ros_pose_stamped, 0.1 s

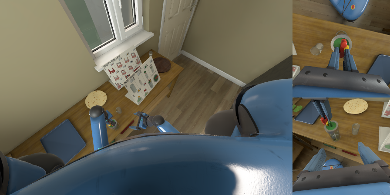R 305 35 208, 34 69 -64, 90 -44 0, 94. L 344 220 188, 1 0 -100, -59 81 0, 17. Base. Camera 93 -14 956, 45 -10 -89, -22 -98 0
right_pose: {position: {x: 0.3046, y: 0.0351, z: 0.2083}, orientation: {x: -0.769, y: -0.480, z: -0.360, w: 0.223}}
right_gripper: {position: 0.0939}
left_pose: {position: {x: 0.3439, y: 0.2196, z: 0.1879}, orientation: {x: -0.308, y: 0.951, z: -0.001, w: 0.003}}
left_gripper: {position: 0.0169}
base: {forward: 0.0000, left: 0.0000, turn_left: 0.000}

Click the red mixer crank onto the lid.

right_pose: {position: {x: 0.3044, y: 0.0353, z: 0.2085}, orientation: {x: -0.769, y: -0.480, z: -0.360, w: 0.223}}
left_pose: {position: {x: 0.3440, y: 0.2196, z: 0.1806}, orientation: {x: -0.308, y: 0.952, z: -0.001, w: 0.003}}
left_gripper: {position: 0.0003}
